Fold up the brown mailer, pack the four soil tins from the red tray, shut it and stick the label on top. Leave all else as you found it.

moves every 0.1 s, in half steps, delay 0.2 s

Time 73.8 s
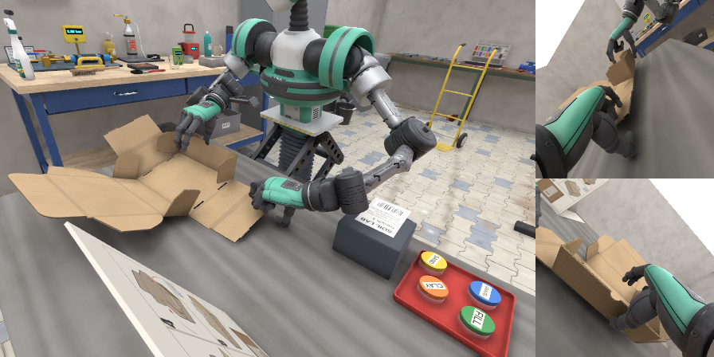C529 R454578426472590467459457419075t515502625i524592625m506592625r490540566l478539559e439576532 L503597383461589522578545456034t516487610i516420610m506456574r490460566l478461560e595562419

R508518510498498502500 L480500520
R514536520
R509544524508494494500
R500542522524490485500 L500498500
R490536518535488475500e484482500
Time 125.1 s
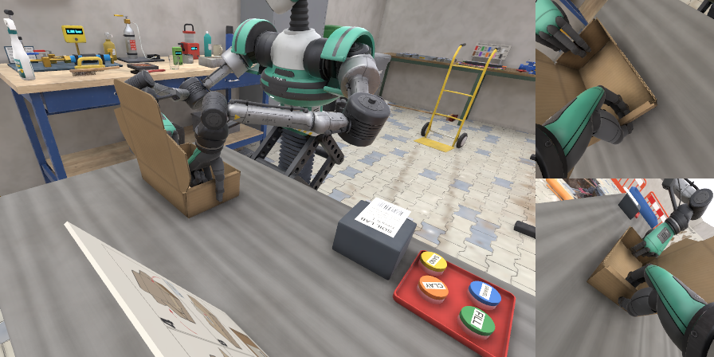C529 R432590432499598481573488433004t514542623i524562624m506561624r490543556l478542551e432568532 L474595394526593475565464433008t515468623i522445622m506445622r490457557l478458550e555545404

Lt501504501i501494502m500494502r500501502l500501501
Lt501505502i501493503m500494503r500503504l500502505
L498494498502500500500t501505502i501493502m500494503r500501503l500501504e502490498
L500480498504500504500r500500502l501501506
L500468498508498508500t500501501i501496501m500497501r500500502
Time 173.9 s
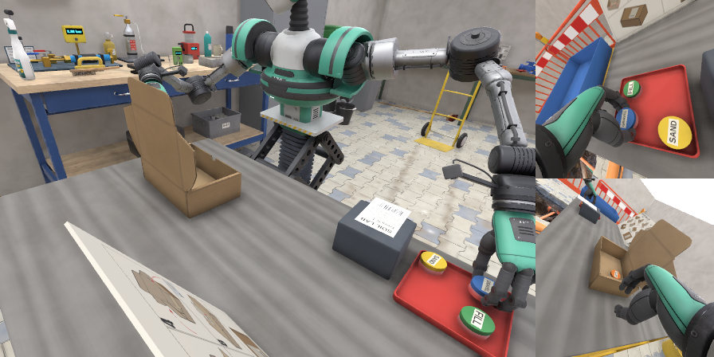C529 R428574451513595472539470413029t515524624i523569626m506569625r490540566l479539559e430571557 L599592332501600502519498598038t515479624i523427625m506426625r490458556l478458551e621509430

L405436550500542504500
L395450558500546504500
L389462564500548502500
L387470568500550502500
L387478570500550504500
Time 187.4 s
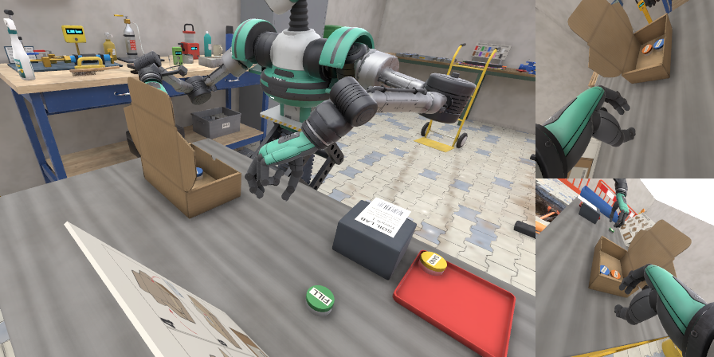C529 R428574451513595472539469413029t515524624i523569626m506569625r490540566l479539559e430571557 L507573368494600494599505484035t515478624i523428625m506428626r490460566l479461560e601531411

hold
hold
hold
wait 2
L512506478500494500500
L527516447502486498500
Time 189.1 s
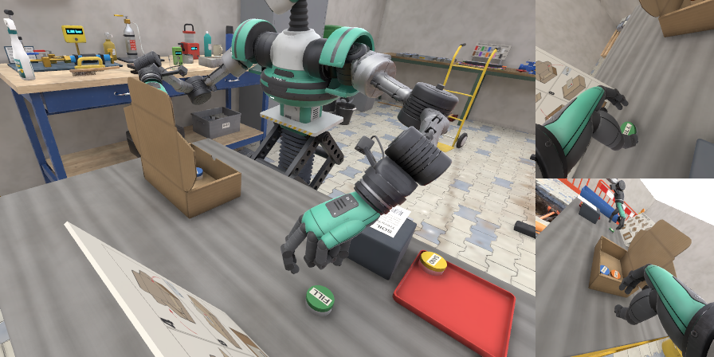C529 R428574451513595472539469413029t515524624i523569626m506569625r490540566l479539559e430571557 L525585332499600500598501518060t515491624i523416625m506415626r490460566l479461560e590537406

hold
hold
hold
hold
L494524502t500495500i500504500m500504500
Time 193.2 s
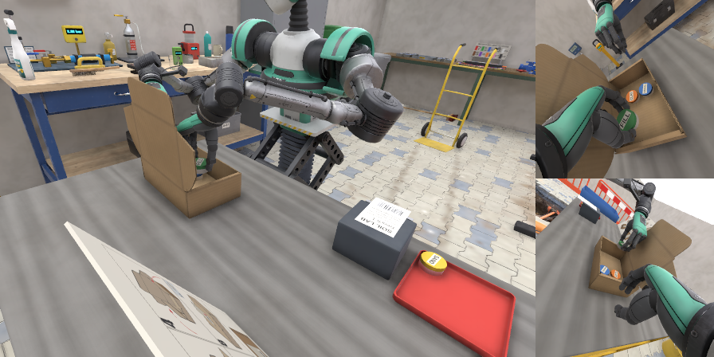C529 R427574451513595472539470413029t515524624i523569626m506569625r490540566l479539559e430571557 L463575399499600501578501437039t515481624i523428625m506426625r490458556l478458551e561542403

hold
R502498500
hold
hold
L498532502
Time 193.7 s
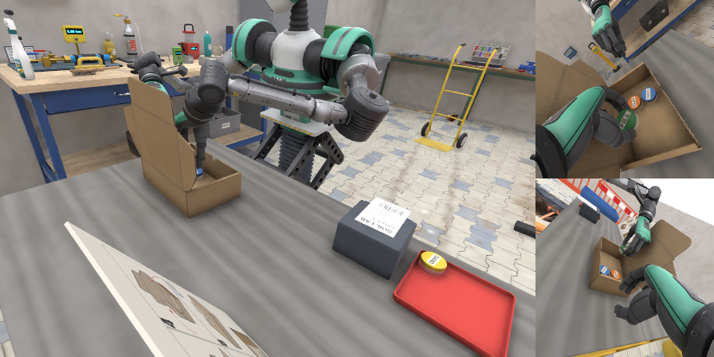C529 R428574451513595472539470413029t515524624i523569626m506569625r490540566l479539559e430571557 L458575402500600500575500434039t515481624i523428625m506426625r490458556l478458551e553542403

L496566502
L498586502
L498580500e504526508
L500566500e504518506
L502546500
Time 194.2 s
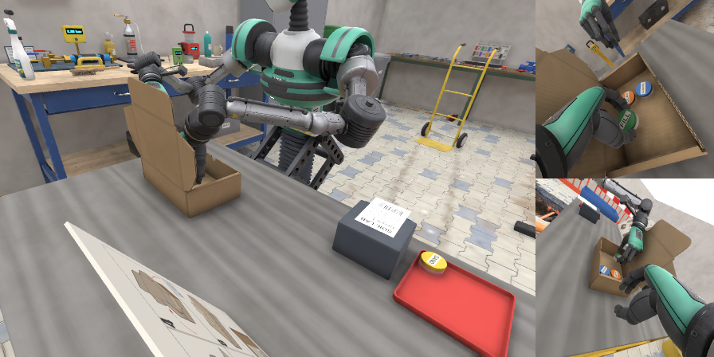C529 R427574451513595472539469413029t515524624i523569626m506569625r490540566l479539559e430571557 L458588402500600500575500434039t515481624i523428625m506426625r490458556l478458551e554546405

L502522500
L500508500
hold
hold
Lt500493499i500503500m500503499
Lt500499500i500500501m500500501
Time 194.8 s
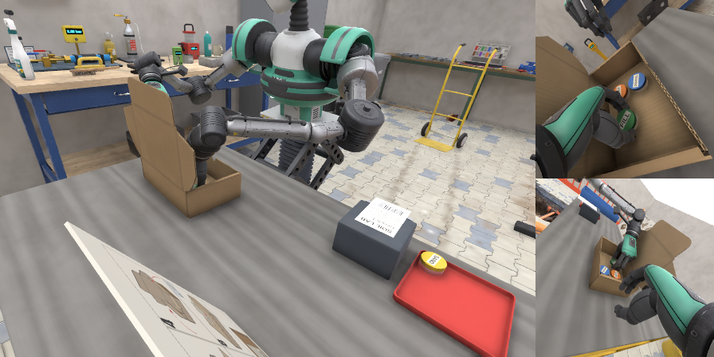C529 R428574451513595472539469413029t515524624i523569626m506569625r490540566l479539559e430571557 L458596402500600500576500434039t515481624i524428625m506426625r490458556l478458551e554549406

Lt500501500i500499500m500499500
Lt500501500i500498500m500498500
Lt500502500i500498500
Lt500503500i500497500m500497500
Lt500508500i500491500m500492500r500500503l501502502
Li500491500m500492500r500501504l500501503
Lr501503504l501502505
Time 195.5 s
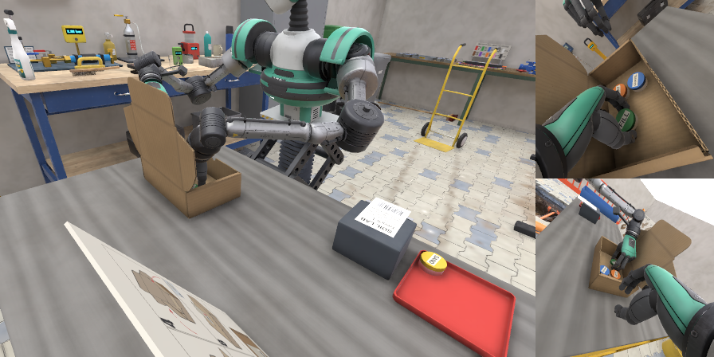C529 R428574451513595472539469413029t515524624i523569626m506569625r490540566l479539559e430571557 L458596402500600500576500434045t515484624i524425626m506423625r490458556l478458551e554549406

Lr500501505l500501504
Lr500501505
Lr500499503l500500502
L500476502r500500502
L500436502r500500502l501500502
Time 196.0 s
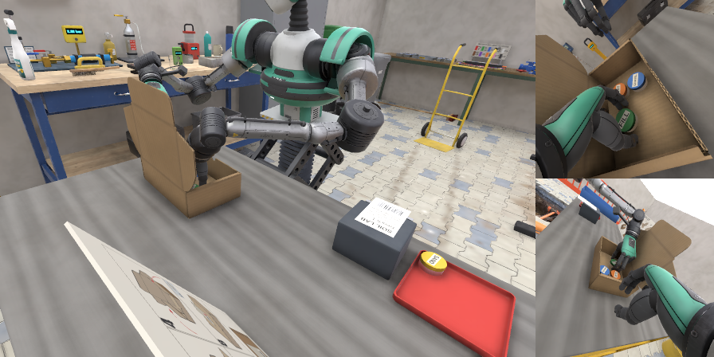C529 R428574451513595472539469413029t515524624i523569626m506569625r490540566l479539559e430571557 L458596402500600500576500434060t515491624i524416626m506416625r490460563l478460557e554549406

L508408498500496500500
L524406491498490498500
L556428479496478496500l500501501
L595454462496460494500e606470490
L621476451494446494500e636466499
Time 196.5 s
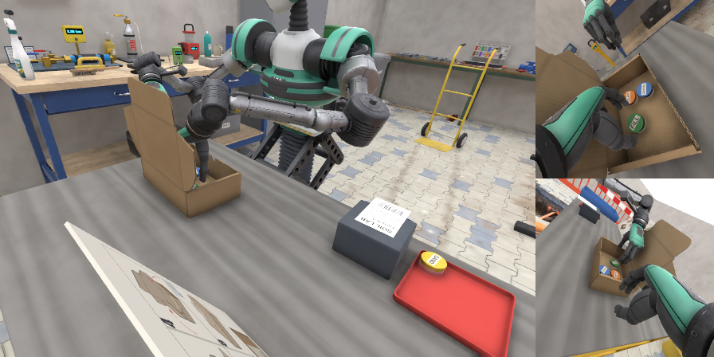C529 R427574451513595472539469413029t515524624i523569626m506569625r490540566l479539559e430571557 L460581401500600499577499437060t515491624i524416626m506416625r490460566l479460559e556544404

L631488445494440496500
L631494443494440496500
L629496441494440496500
L629498437492440498500
L629500435492442498500
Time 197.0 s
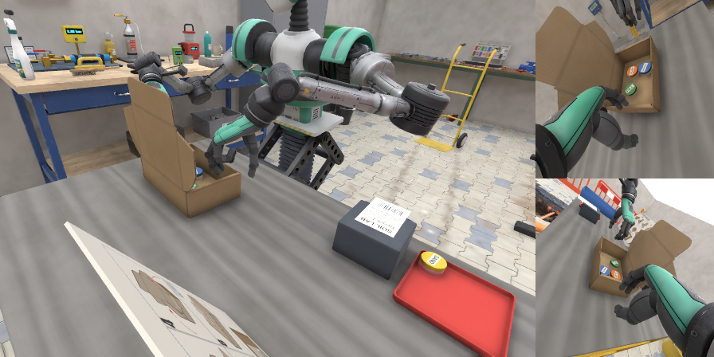C529 R428574451513595472539469413029t515524624i523569626m506569625r490540566l479539559e430571557 L489574389506600495597493478060t515491624i524416626m506416625r490460566l478461560e589536405

L629498435494444500500
L627496435496446502500
L629494433496446502500
L627494431494446502500e553456563
L627494433494446502500
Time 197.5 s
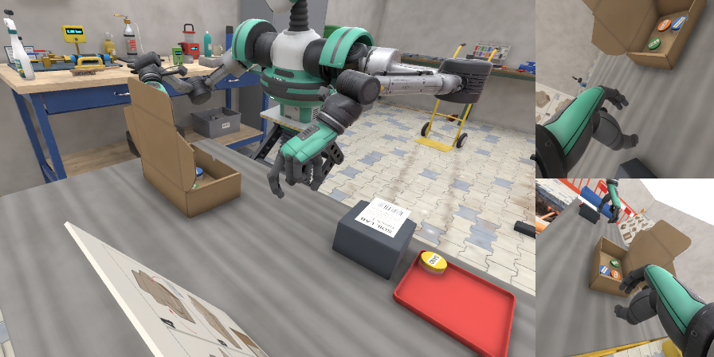C529 R428574451513595472539469413029t515524624i523569626m506569625r490540566l479539559e430571557 L522574372509599494595493529060t515491624i524416626m506416625r490460566l478461560e615521421

L627492435496448504500
L631494435496446506500
L631500437496442506500
L631510443498436508500
L629526453500426510500
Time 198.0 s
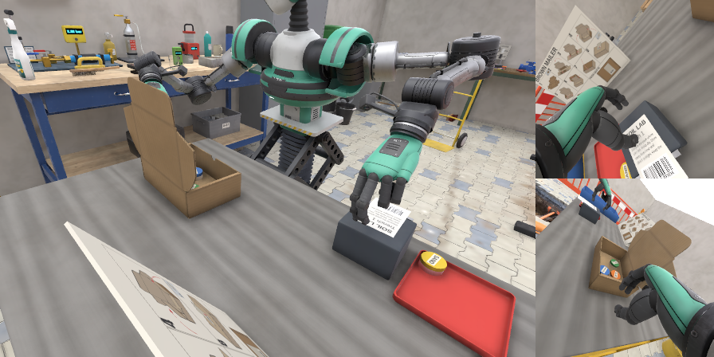C529 R428574451513595472539469413029t515524624i523569626m506569625r490540566l479539559e430571557 L555572355508599494571498571060t515491624i524416626m506416625r490460566l478461560e626511435

L607550474502424512500e506490514
L566574505504428512500e502498504
L528570521504446508500
L506538514
L496510504500494500500
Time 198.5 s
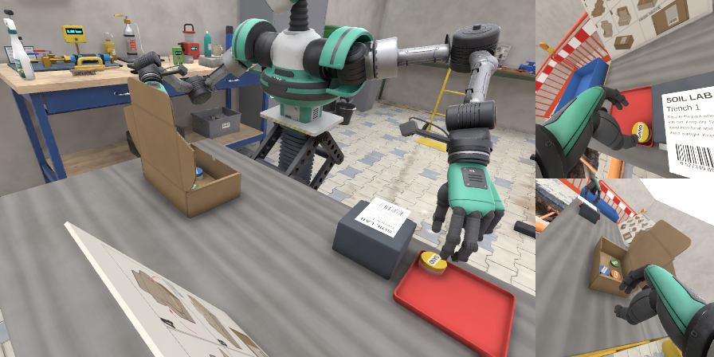C529 R428573451513595472539469413029t515524624i523569626m506569625r490540566l479539559e430571557 L584582346501600499515501599060t515491624i524416626m506416625r490460566l478461560e628507441

hold
hold
L502516502502500500500
L504532502
L504536500
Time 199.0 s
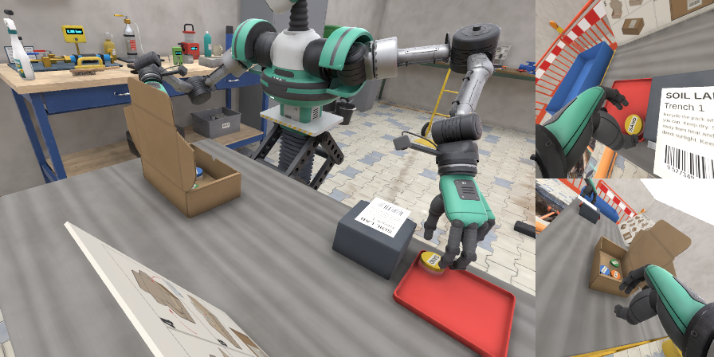C529 R428574451513595472539469413029t515524624i523569626m506569625r490540566l479539559e430571557 L584587348500600499504501600060t515491624i524416626m506416625r490460566l478461560e627507440

L502530500
L500520496
L498512494
L500512492
L500516492
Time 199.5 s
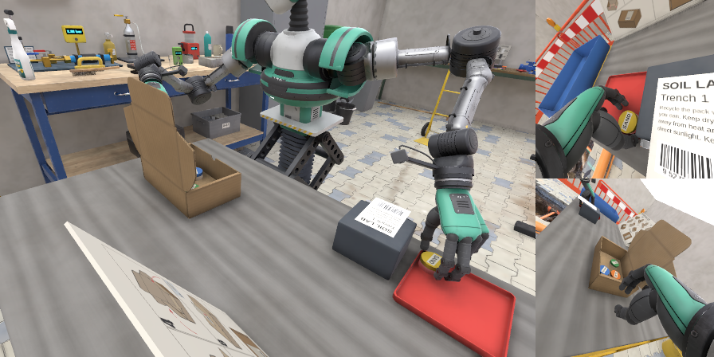C529 R428574451513595472539469413029t515524624i523569626m506569625r490540566l479539559e430571557 L585594348500600500504500600061t515492624i524416626m506416625r490460566l478461560e627509438

L500518494t501496500
Lt501494501
Lt502492501
Lt502491501
Lt502493501i500502500m500503500
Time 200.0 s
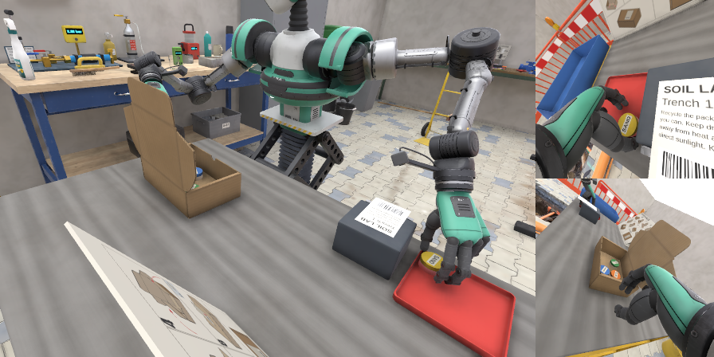C529 R427574452513595472539469413029t515524624i523569626m506569625r490540566l479539559e430571557 L585594346500600501504499600065t514496624i524416626m506416625r490460566l478461560e626510436

L502516500t502489500i500508500m500508500
Lt502487500i500512500m500512500
L502516502t502487500i500505500m500505500
Lt502487500i500505500m500505500
Lt502487500
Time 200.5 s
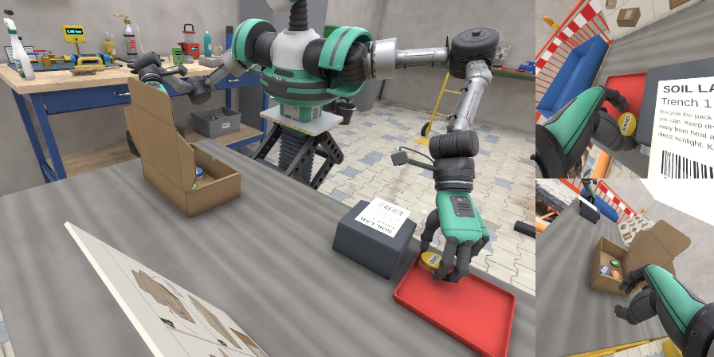C529 R427574452513595472539469413029t515524624i523569626m506569625r490540566l479539559e430571557 L585594347500600502504498600056t513494624i524424626m506423625r490460566l478461560e626509436

L502516498t502486501
Lt502495501
Lt502492500i500503499m500503499r500500499l501500499
Lt502488499i499505499m500505499r500500497l501499498
Lt503484499i499506499m500506499l501500497
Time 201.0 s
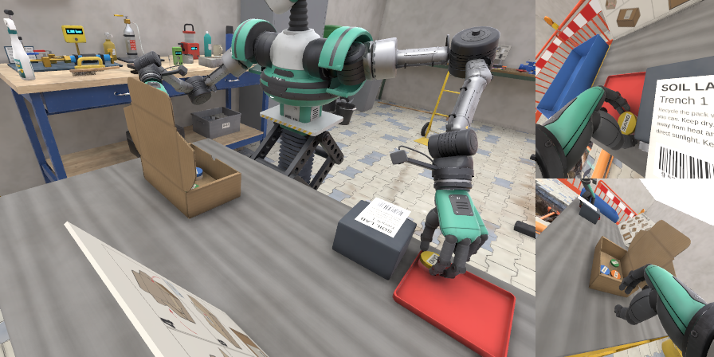C529 R427573452513595472539469413029t515524624i523569626m506569625r490540566l479539559e430571557 L584594348500600502504498600048t513491625i524429626m506428625r490460566l478461560e626509437

Lt503483499m500504499r500500497l501500497
Lt503482499i500505499m500504499r500500497l501500497
L502514494l500500498
L504506496t502488499i500499500m500499500r500499500l500499500
L506496496t502494500i500491501m500493500r500500502l500500503
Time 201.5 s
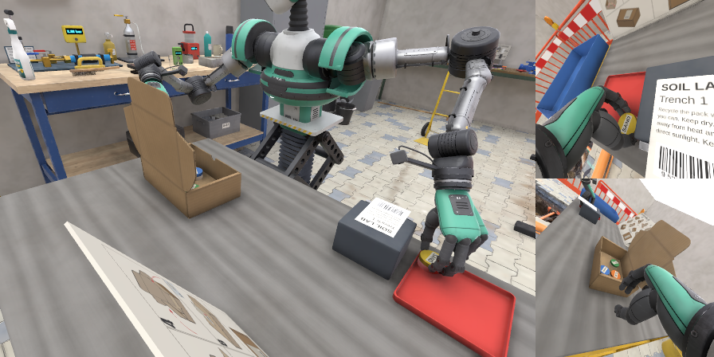C529 R427573452513595472539469413029t515524624i523569626m506569625r490540566l479539559e430571557 L584594348500600502504498600039t514488624i523435624m506433625r490460562l479461555e626509437

L504496492t501499500i500486501m500488500r500501503l500500504
L502498488t500502500i500488500m500490500r500500502
L500502488r500500502l500500502
L500504488t500501500
L500510494
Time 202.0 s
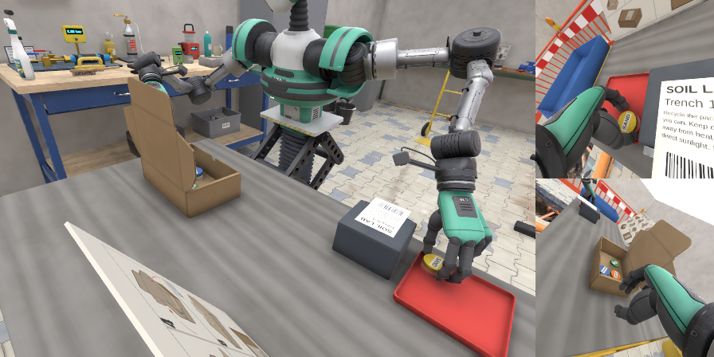C529 R428573451513595472539469413029t515524624i523569626m506569625r490540566l479539559e430571557 L585594346500600501504499600051t515486624i523421625m506420625r490460564l479461559e626509437

L500512500r500500501
L500510502
hold
L500500500
hold
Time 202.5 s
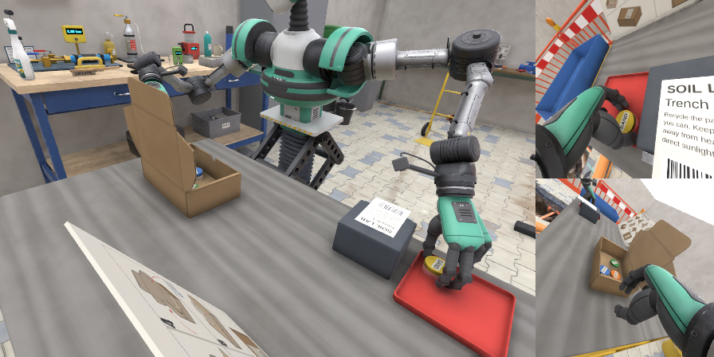C529 R428573451513595472539469413029t515524624i523569626m506569625r490540566l479539559e430571557 L585596345500600500504500600052t515487624i523419625m506419625r490460566l479461560e625510435

Lt500497500i500503500m500502500
L502500502t500495500i500505500m500505500
hold
L502500504t500496500i500504500m500504500
L502500504t500496500i500504500m500504500
Li500504500m500501500
Lt500498500i500499500
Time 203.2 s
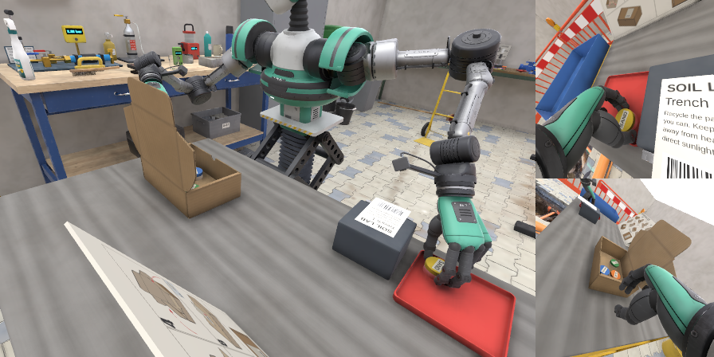C529 R428574451513595472539469413029t515524624i523569626m506569625r490540566l479539559e430571557 L585596345500600500504500600043t515482624i523424625m506424625r490460566l479461560e625510435

Lt500493499i500501500m500503499r500499498l500500498
Lt501488498i500504500m500506499r500500497
Lr500500497l501500497
Lt500488498i500506499m500508498r500500497
Lt500488498i499507499m500509498r500500497l501499498
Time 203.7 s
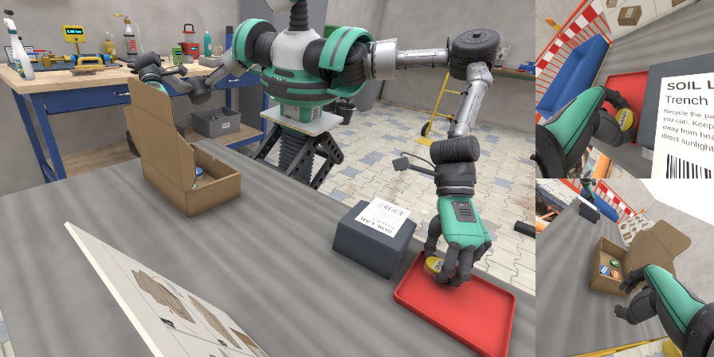C529 R428574451513595472539469413029t515524624i523569626m506569625r490540566l479539559e430571557 L586596345500600500504500600039t515480624i523426625m506425625r490460564l479461558e626510436

Lt500492499i499504499m500507499r500500497l500500498
L500492500m500506499r500500497l500500498
L500464502r500500497l500500498
L496430502498502500500l500499498
L480404504496514498500
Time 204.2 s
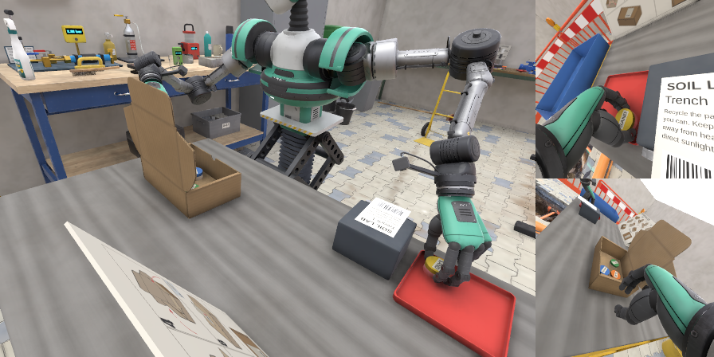C529 R428574451513595472539469413029t515524624i523569626m506569625r490540566l479539559e430571557 L586596345500600500504500600038t515480624i523428625m506426625r491460560l479460555e626510436

L458398509496528496500t501489498r499499498l500499498e509488524
L428414522496544494500t501488497i500504499m500507498
L401438538496554492500t501486497i500505499r500499499l500499499
L387464550496558492500m500508498r500498499
L381484556498558494500t500487498
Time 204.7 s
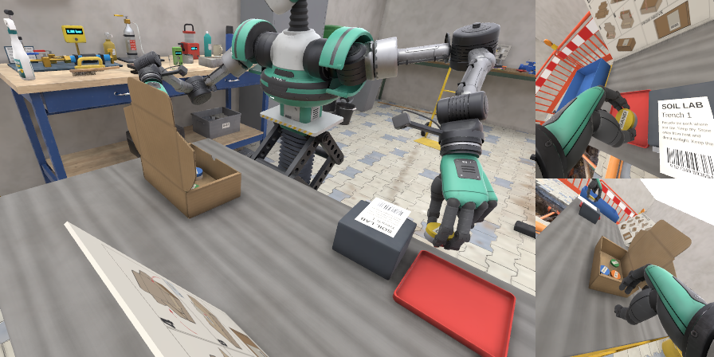C529 R428574451513595472539469413029t515524624i523569626m506569625r490540566l479539559e430571557 L577575347502600497522502598038t516480624i523428625m506426625r490459557l478459552e628506441

L383498562500558494500
L383506564502558496500
L385510564504556496500
L385512564504556496500
L387510568504558498500
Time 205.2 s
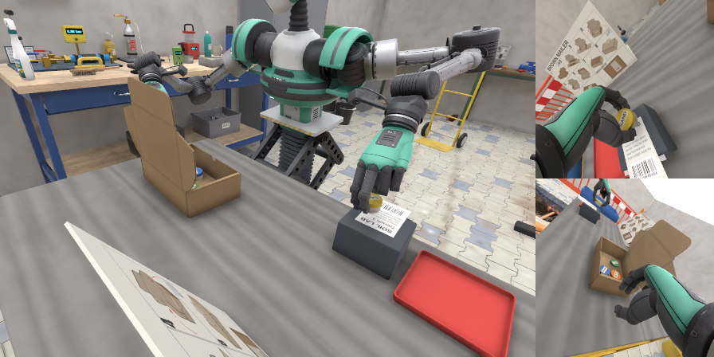C529 R428574451513595472539469413029t515524624i523569626m506569625r490540566l479539559e430571557 L548571362506600493568501574038t515479624i524428625m506426625r490458556l478458551e626508437

L387510568504558498500
L387508568506558498500
L387506568506560498500
L389504568506560500500
L387502568506562500500e409564438
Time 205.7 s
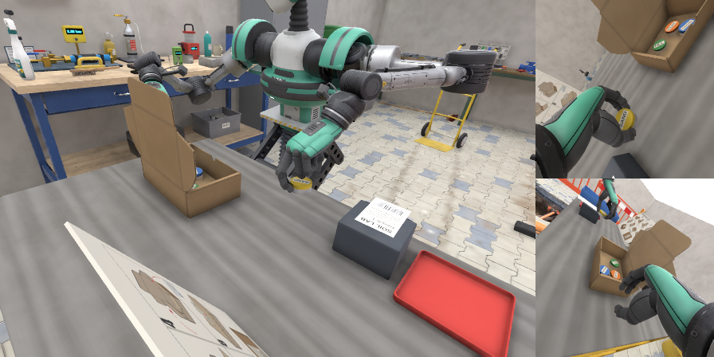C529 R428573451513595472539470413029t515524624i523569626m506569625r490540566l479539559e430571557 L518573379506600494595496530038t515479624i524428625m506426625r490458556l478458551e616520422

L387502568506562500500
L387500568504564502500
L389502570506564502500
L391500568506564502500
L403502560504558504500
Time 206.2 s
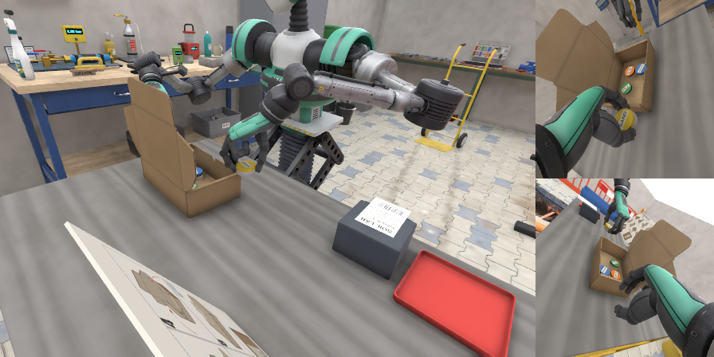C529 R428574451513595472539470413029t515524624i523569626m506569625r490540566l479539559e430571557 L489574397503600496597496474038t515479624i524428625m506426625r490458556l478458551e591536406

L421502550504548504500
L453502529502528502500
L484500512
L500498500500500502500
Lt501491499i499503500m500506498r500499500
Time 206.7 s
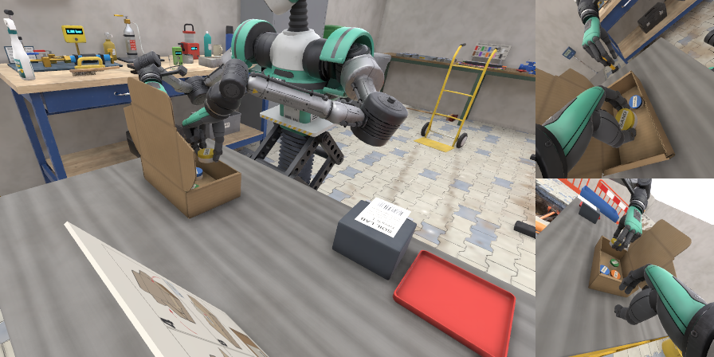C529 R427574451513595472539470413029t515524624i523569626m506569625r490540566l479539559e430571557 L467575411501600500575499434037t515479624i524428625m506426625r490458556l478458551e563544403

L500504500
L496534504e504506502
L494564506e504516506
L496582504e504526508
L500582502e504528508
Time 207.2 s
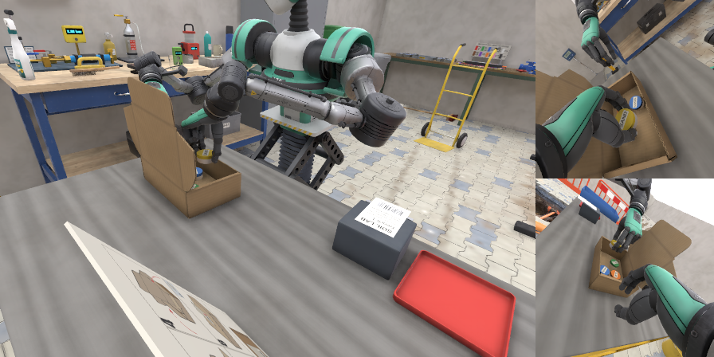C529 R428574451513595472539469413029t515524624i523569626m506569625r490540566l479539559e430571557 L466577411500600500575500434038t516480625i523428625m506426625r490457556l478458551e563544403

L502568500
L500546500t500488498i500504499m500507498
L500522500i500505499
hold
Lt500491498i499503499m500506498
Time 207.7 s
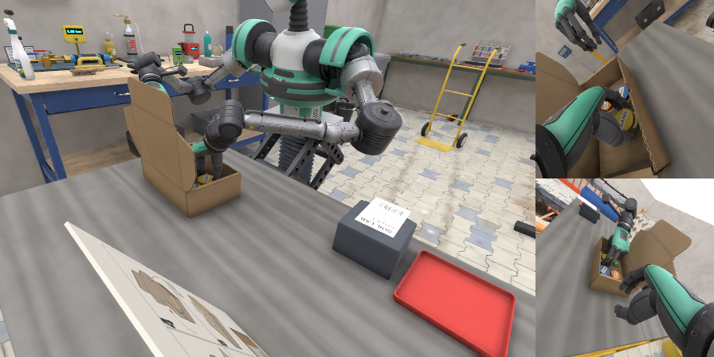C529 R428574451513595472539469413029t515524624i523569626m506569625r490540566l479539559e430571557 L466595412500600500575500434038t516480625i524428625m506426625r490457556l478458551e564550405

hold
Lm500506499
Li500503500m500505499
Ri500499500 Lt500495499i500501500m500503499
Rt501509498i500495499m500496499r500500499 Lt500501500i500501500m500501500
